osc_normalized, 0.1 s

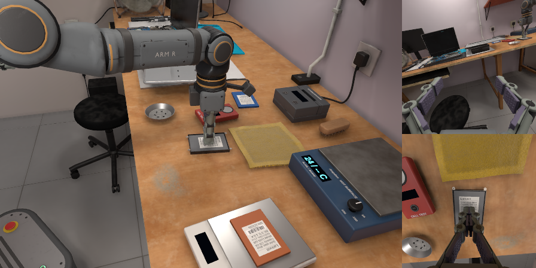R 545 -443 24, 1 0 -100, -68 -73 0, 0. L 427 297 64, 79 -61 -7, -61 -76 -21, 106. Camera 102 -772 455, 62 50 -61, 64 -77 3

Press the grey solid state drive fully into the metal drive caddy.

[0.011, -0.002, 0.048, 0.000, 0.000, 0.000, 1.00, 0.003, -0.002, 0.000, 0.000, 0.000, 0.000, -1.00]
